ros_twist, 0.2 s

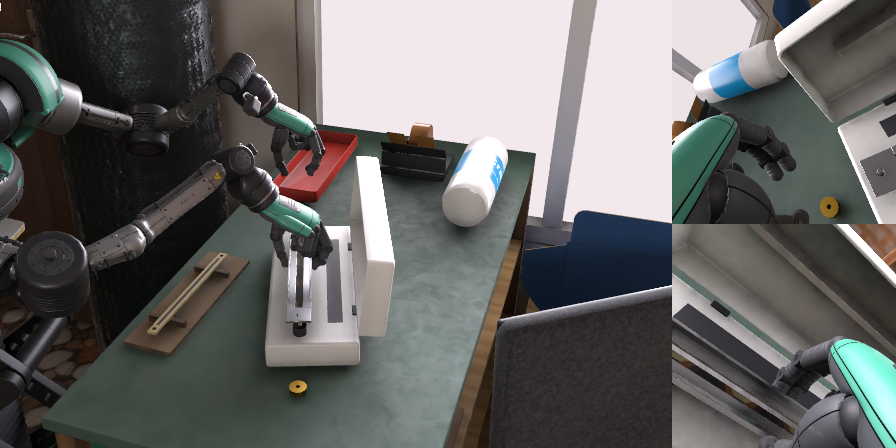R 625 58 91, 1 -1 -100, 99 17 0, 34, tips 15 22 124, 24 70 126, 6 70 125, -10 40 58, -21 40 52. L 580 284 154, 0 -1 -100, -95 -31 0, 34, tips 15 -23 125, 23 -72 125, 6 -71 125, -10 -40 66, -21 -39 59. Base. Camera 854 -1092 847, -12 85 -50, 99 14 -1

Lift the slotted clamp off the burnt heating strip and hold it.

right_twist: {linear: {x: 0.003, y: 0.001, z: 0.030}, angular: {x: 0.00, y: 0.00, z: 0.00}}
right_gripper: {position: 0.019}
right_thumb: {thumb_x: 0.000, thumb_y: 0.000, thumb_z: 0.000}
right_index: {index_x: 0.000, index_y: 0.000, index_z: 0.000}
right_middle: {middle_x: 0.000, middle_y: 0.000, middle_z: 0.000}
right_ring: {ring_x: 0.002, ring_y: 0.005, ring_z: -0.002}
right_little: {little_x: 0.000, little_y: 0.000, little_z: 0.000}
left_twist: {linear: {x: 0.000, y: 0.000, z: 0.000}, angular: {x: 0.00, y: 0.00, z: 0.00}}
left_gripper: {position: 0.034}
left_thumb: {thumb_x: 0.000, thumb_y: 0.000, thumb_z: 0.000}
left_index: {index_x: 0.000, index_y: 0.000, index_z: 0.000}
left_middle: {middle_x: 0.000, middle_y: 0.000, middle_z: 0.000}
left_ring: {ring_x: 0.000, ring_y: 0.000, ring_z: 0.000}
left_little: {little_x: 0.000, little_y: 0.000, little_z: 0.000}
cmd_vel: {linear: {x: 0.000, y: 0.000}, angular: {z: 0.00}}
